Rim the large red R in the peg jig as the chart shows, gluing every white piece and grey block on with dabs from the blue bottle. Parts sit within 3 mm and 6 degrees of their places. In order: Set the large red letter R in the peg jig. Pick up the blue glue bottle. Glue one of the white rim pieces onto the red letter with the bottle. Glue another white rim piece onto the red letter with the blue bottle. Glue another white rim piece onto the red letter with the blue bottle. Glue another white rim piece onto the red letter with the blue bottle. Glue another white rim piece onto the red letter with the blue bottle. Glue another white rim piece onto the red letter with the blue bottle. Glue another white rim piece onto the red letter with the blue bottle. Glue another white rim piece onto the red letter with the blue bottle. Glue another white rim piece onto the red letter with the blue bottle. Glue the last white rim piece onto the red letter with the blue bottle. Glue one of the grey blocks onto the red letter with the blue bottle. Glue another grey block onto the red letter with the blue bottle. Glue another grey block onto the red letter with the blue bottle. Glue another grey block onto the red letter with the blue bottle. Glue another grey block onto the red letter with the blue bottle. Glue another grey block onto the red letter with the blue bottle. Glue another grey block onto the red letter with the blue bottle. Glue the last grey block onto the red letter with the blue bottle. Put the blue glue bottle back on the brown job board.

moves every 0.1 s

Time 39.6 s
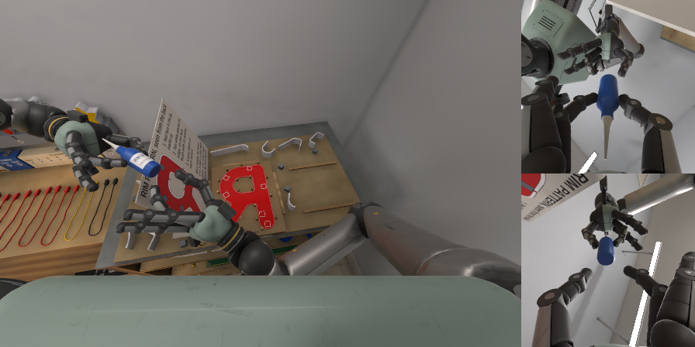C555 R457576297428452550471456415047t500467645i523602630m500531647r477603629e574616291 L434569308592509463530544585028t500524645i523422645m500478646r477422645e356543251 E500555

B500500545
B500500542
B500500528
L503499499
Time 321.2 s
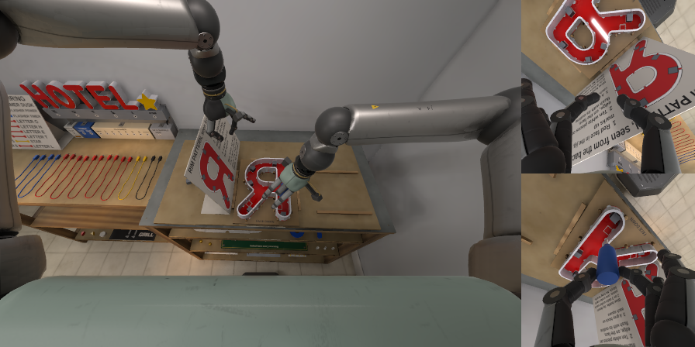C555 R523634329481596520428500431029t500476644i523577645m500522647r477578645e606548309 L469602363503600502422503438025t500522645i523398629m500480647r477400632e415512309 E500555

L437479502498535503500e477483481
L434486501499538502500
L433494501499541502500
L436501500499543501500
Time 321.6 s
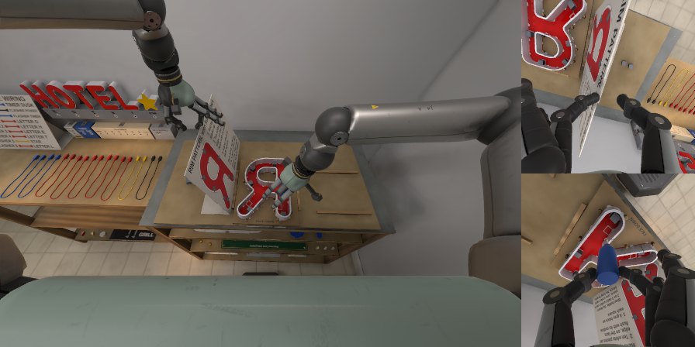C555 R523634329481596520428500431029t500476644i523577645m500522647r477578645e606548310 L441596364501600500401501489025t500522645i523398629m500480647r477400632e403506300 E500555

L442510499499544500500e478506490
L450521499499544500500e480515496
L466538497498542500500e485527507
L481553496497540499500e489538514
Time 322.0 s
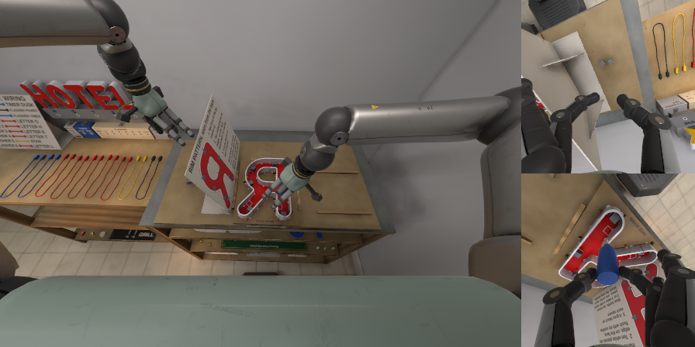C555 R523634329481596520428500431029t500476644i523577645m500522647r477578645e606548310 L420606364501600498414502551025t500522645i523398629m500480647r477400632e394512298 E500555

L497561495496534499500e497541519
L508563495496528498500e502543520
L513563494497525498500e506544520
L513564493497524497500e511546520
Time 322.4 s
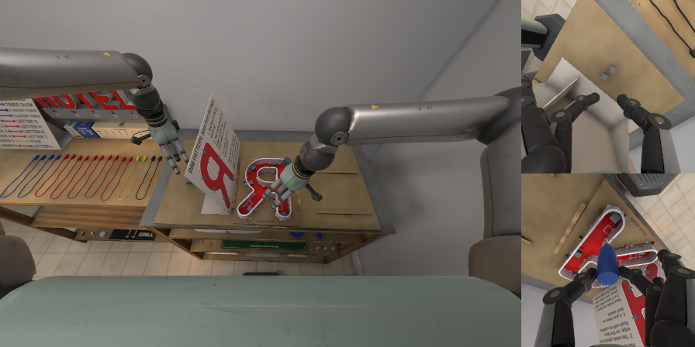C555 R523634329481596520428500431029t500476644i523577645m500522647r477578645e606548309 L421634362502600491446509584025t500522645i523398629m500480647r477400632e393531305 E500555

L512563494496524497500e512549518
L511559494497523497500e515546516
L509546495498518497500e513536512
L506532497499512497500
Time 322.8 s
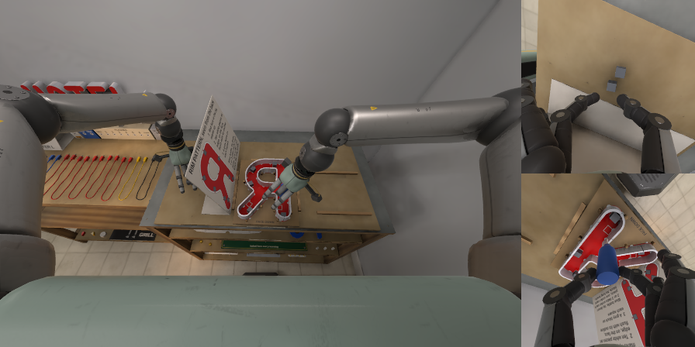C555 R523635329481596520428500431029t500476644i523577645m500522647r477578645e606548309 L425660360503599485476515596025t500522645i523398629m500480647r477400632e398550311 E500555

L503515497500506499500
hold
L501499498500500500500
hold
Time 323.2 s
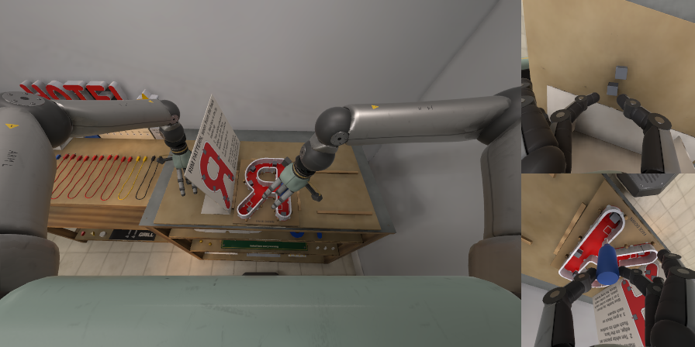C555 R523634329481596520428500431029t500476644i523577645m500522647r477578645e606548310 L426663360503599484482516597025t500522645i523398629m500480647r477400632e399552312 E500555

hold
hold
hold
L501498499
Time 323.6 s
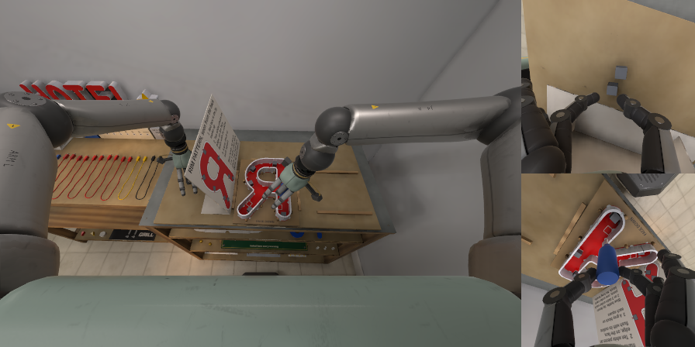C555 R523634329481596520428500431029t500476644i523577645m500522647r477578645e606548309 L426664360503599484481516597025t500522645i523398629m500480647r477400632e399552312 E500555

R501499499 L502498499
hold
hold
hold
R500510498 L500505499t500502500m500498500
